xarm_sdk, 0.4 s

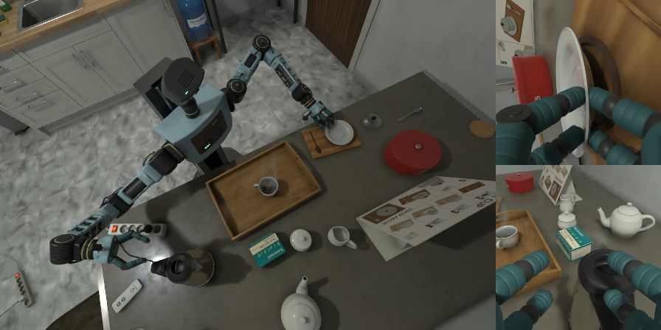R 325 -490 1066, 71 60 -37, 65 -76 1, 45, tips 19 -30 131, 19 31 131, -19 30 131, -19 -30 131. L 492 444 806, 90 -7 -43, -43 4 -90, 0, tips 19 12 128, 19 -1 129, -19 -2 129, -19 12 129. Base. Camera 690 -251 1781, -36 25 -90, 76 64 -13
right.set_servo_cartesian([325.2, -490.0, 1066.4, 178.4, -68.5, 41.8])
right.set_gripper_position(342)
right.move_thumb(18.9, -30.5, 131.1)
right.move_index(18.6, 30.6, 130.6)
right.move_middle(-18.6, 29.9, 131.3)
right.move_ring(-18.6, -30.2, 130.9)
left.set_servo_cartesian([492.3, 444.3, 806.1, -115.8, 0.1, -94.7])
left.set_gripper_position(0)
left.move_thumb(18.6, 12.3, 128.4)
left.move_index(18.6, -1.0, 129.4)
left.move_middle(-18.6, -2.0, 128.7)
left.move_ring(-18.6, 11.5, 128.8)
base.move(0.0, 0.0, 0.0)

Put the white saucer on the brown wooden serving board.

right.set_servo_cartesian([325.2, -490.2, 1066.4, 178.6, -68.5, 41.7])
right.set_gripper_position(341)
right.move_thumb(18.9, -30.7, 130.8)
right.move_index(18.6, 30.5, 130.7)
right.move_middle(-18.6, 29.7, 131.4)
right.move_ring(-18.6, -29.9, 130.8)
left.set_servo_cartesian([495.7, 442.0, 795.6, -129.4, 0.1, -95.1])
left.move_thumb(18.6, -9.8, 116.4)
left.move_index(18.6, 35.9, 92.5)
left.move_middle(-18.6, 32.0, 97.8)
left.move_ring(-18.6, -24.2, 103.0)
